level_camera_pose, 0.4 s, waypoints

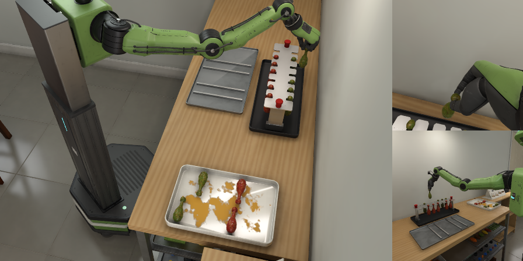R 425 938 1276, 12 97 22, 92 -2 -39, 6, tips 15 32 124, 16 61 126, 7 45 62, -10 43 55. Base. Camera 1200, -1 74 67, 100 1 0
R606735569512597522592498461006t500500500i500500500m500500500r500500500 B500500500

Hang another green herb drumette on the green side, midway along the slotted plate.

R606752565516597520587495451000t501512497i502488496
